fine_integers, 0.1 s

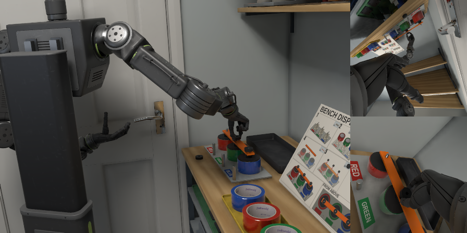R 377 -519 104, 0 0 -100, 87 -50 0, 15, tips 13 20 104, 13 58 105, 6 37 60, -8 34 53, -17 33 48. L 251 -72 204, 28 -39 88, -1 91 41, 81, tips 13 10 103, 18 -89 104, 3 -90 105, -11 -90 102, -24 -88 86. Base. Camera -1088 -736 607, 92 29 -27, 28 -96 -7
37725,-51949,10411,-27206,-15692,27,1479,1255,1972,10411,1258,5754,10471,571,3669,5986,-831,3394,5286,-1744,3294,4821,25106,-7204,20410,4211,2769,699,8060,1265,1045,10327,1772,-8908,10424,335,-8957,10524,-1052,-9009,10211,-2364,-8790,8573,0,0,0

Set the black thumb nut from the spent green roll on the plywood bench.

37694,-51956,10586,-26624,-16643,23,8,1352,2769,10315,1360,5257,10371,569,3671,5756,-831,3394,5091,-1747,3295,4620,25133,-7219,20402,4199,2776,696,8060,1263,1034,10330,1773,-8906,10425,333,-8955,10524,-1054,-9008,10211,-2366,-8789,8573,3,9,-2
